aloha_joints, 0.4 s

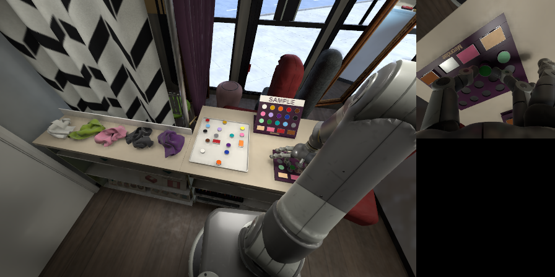R joints 33 25 -2 120 -7 41 -98, 444 -251 51, 1 2 -100, 63 78 2, 26, tips 0 -27 176, 30 113 166, 0 23 178, -30 113 166. Torso joints 759. Base. Camera 15 164 772, 62 6 -78, 10 -99 0
[0.568, 0.441, -0.027, 2.091, -0.128, 0.710, -1.710, 0.17, 0.000, -0.027, 0.176, 0.030, 0.113, 0.166, 0.000, 0.023, 0.178, -0.030, 0.113, 0.166, 0.759, 0.000, 0.000, 0.000]

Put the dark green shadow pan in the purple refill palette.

[0.567, 0.458, -0.025, 2.095, -0.120, 0.683, -1.702, 0.07, 0.000, -0.025, 0.175, 0.030, 0.113, 0.166, 0.000, 0.020, 0.177, -0.030, 0.113, 0.166, 0.759, 0.000, 0.000, 0.000]
